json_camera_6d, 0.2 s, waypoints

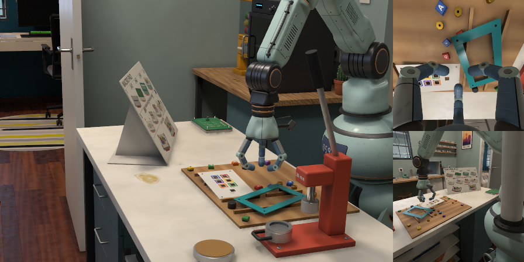R 174 103 1577, 0 97 24, -14 23 -96, 39, tips 0 -27 133, 24 14 133, -23 13 133. Base. Camera 590, 2 -96 -26
{"arm": {"position": [0.174, 0.103, 1.577], "rotation": [0.991, 0.037, -0.130, -0.135, 0.234, -0.963], "gripper": 0.039, "thumb": [0.000, -0.027, 0.133], "index": [0.024, 0.014, 0.133], "middle": [-0.023, 0.013, 0.133]}, "base": [0.000, 0.000, 0.000]}

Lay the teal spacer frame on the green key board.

{"arm": {"position": [0.173, 0.110, 1.563], "rotation": [0.960, -0.058, 0.274, 0.279, 0.246, -0.928], "gripper": 0.039, "thumb": [0.000, -0.028, 0.133], "index": [0.024, 0.014, 0.132], "middle": [-0.024, 0.013, 0.132]}, "base": [0.000, 0.000, 0.000]}
